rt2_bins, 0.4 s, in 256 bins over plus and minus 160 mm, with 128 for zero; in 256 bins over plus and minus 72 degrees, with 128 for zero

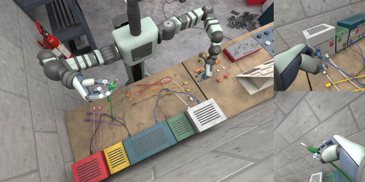R 442 -240 736, 27 96 -6, 96 -27 0, 4, tips 13 29 104, 13 52 105, 6 38 52, -8 37 46. L 414 289 253, -5 -59 -81, -100 9 0, 12, tips 12 -22 104, 13 -57 106, 5 -36 62, -8 -34 55. Base. Camera 621 -200 1092, -35 8 -93, 41 91 -8

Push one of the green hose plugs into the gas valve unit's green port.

0 128 128 128 128 128 128 255 128 128 128 128 128 128 128 128 128 128 128 128 128 128 128 128 128 128 218 128 128 128 128 128 128 128 128 128 128 128 128 128 128 128
